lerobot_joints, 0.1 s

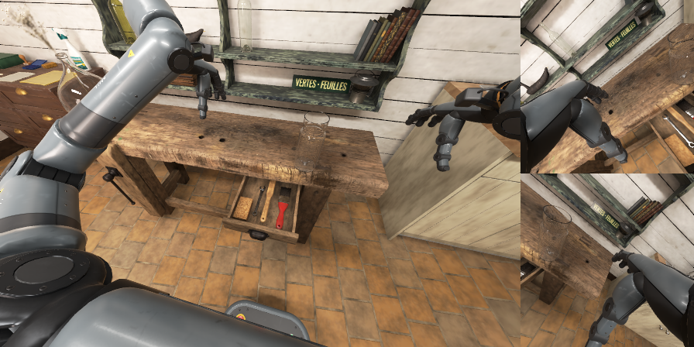R joints 35 82 -13 128 71 -85 50, 538 -279 1042, 0 0 -100, 100 0 0, 96, tips 17 -37 107, 32 130 107, 6 131 108, -20 129 105. L joints 44 67 -13 120 64 -97 45, 569 271 1065, 0 0 -100, -100 0 0, 96, tips 17 13 122, 29 -106 123, 6 -107 125, -18 -107 121. Torso joints 554. Camera 127 19 1308, 65 16 -74, 24 -97 0
{"right_j1.pos": 35.4, "right_j2.pos": 82.1, "right_j3.pos": -12.7, "right_j4.pos": 127.9, "right_j5.pos": 71.5, "right_j6.pos": -85.1, "right_j7.pos": 49.5, "right_grip.pos": 100, "right_thumb_x.pos": 16.5, "right_thumb_y.pos": -36.5, "right_thumb_z.pos": 106.9, "right_index_x.pos": 31.8, "right_index_y.pos": 129.5, "right_index_z.pos": 106.5, "right_middle_x.pos": 5.6, "right_middle_y.pos": 130.9, "right_middle_z.pos": 108.1, "right_ring_x.pos": -20.4, "right_ring_y.pos": 129.4, "right_ring_z.pos": 104.9, "left_j1.pos": 43.9, "left_j2.pos": 67.0, "left_j3.pos": -13.5, "left_j4.pos": 119.9, "left_j5.pos": 63.5, "left_j6.pos": -96.9, "left_j7.pos": 44.5, "left_grip.pos": 100, "left_thumb_x.pos": 16.9, "left_thumb_y.pos": 12.7, "left_thumb_z.pos": 121.9, "left_index_x.pos": 29.1, "left_index_y.pos": -106.0, "left_index_z.pos": 123.5, "left_middle_x.pos": 5.6, "left_middle_y.pos": -106.9, "left_middle_z.pos": 124.6, "left_ring_x.pos": -18.0, "left_ring_y.pos": -107.0, "left_ring_z.pos": 121.0, "t1.pos": 554.5}

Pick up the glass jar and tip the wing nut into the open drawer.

{"right_j1.pos": 33.9, "right_j2.pos": 81.6, "right_j3.pos": -11.9, "right_j4.pos": 127.8, "right_j5.pos": 71.1, "right_j6.pos": -83.5, "right_j7.pos": 50.5, "right_grip.pos": 100, "right_thumb_x.pos": 16.5, "right_thumb_y.pos": -32.0, "right_thumb_z.pos": 109.3, "right_index_x.pos": 30.8, "right_index_y.pos": 124.0, "right_index_z.pos": 111.2, "right_middle_x.pos": 5.6, "right_middle_y.pos": 124.7, "right_middle_z.pos": 112.8, "right_ring_x.pos": -20.3, "right_ring_y.pos": 124.8, "right_ring_z.pos": 109.4, "left_j1.pos": 44.0, "left_j2.pos": 66.9, "left_j3.pos": -13.6, "left_j4.pos": 119.8, "left_j5.pos": 63.5, "left_j6.pos": -96.9, "left_j7.pos": 44.5, "left_grip.pos": 100, "left_thumb_x.pos": 16.9, "left_thumb_y.pos": 12.7, "left_thumb_z.pos": 121.9, "left_index_x.pos": 29.1, "left_index_y.pos": -106.0, "left_index_z.pos": 123.5, "left_middle_x.pos": 5.6, "left_middle_y.pos": -106.9, "left_middle_z.pos": 124.6, "left_ring_x.pos": -18.0, "left_ring_y.pos": -107.0, "left_ring_z.pos": 121.0, "t1.pos": 554.4}
